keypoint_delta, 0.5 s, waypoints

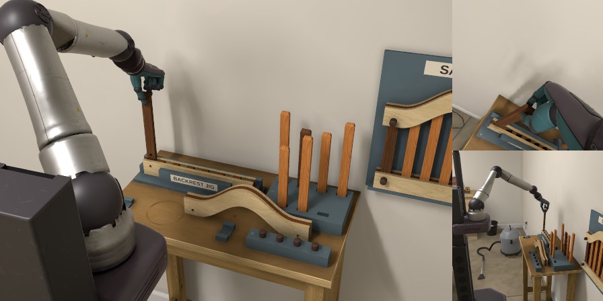R -242 698 1366, 0 100 2, 41 -2 91, 0, tips 15 36 124, 16 58 125, 7 45 63, -10 43 56, -22 42 51. Base. Camera 1761, -1 54 84, 100 2 0

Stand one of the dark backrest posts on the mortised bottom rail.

R500507500502501503499501495t502512496i502487495m500499500r500500500l501499501 B500500500
